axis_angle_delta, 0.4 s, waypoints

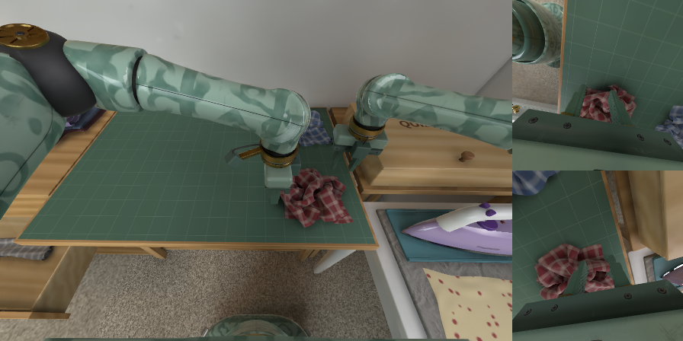R 519 -241 874, 0 1 -100, -14 -99 -1, 38. L 423 -40 895, 0 0 -100, 100 0 0, 41. Base. Head 0 52. Camera 178 0 1281, 62 0 -78, 0 -100 0

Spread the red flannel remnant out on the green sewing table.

right position: 0.9 0.0 -0.2; rotation: 0.00 0.01 1.00 7.4
left position: 0.0 0.0 0.0
base: 0.0 0.0 0.0
head: 0.0 0.1
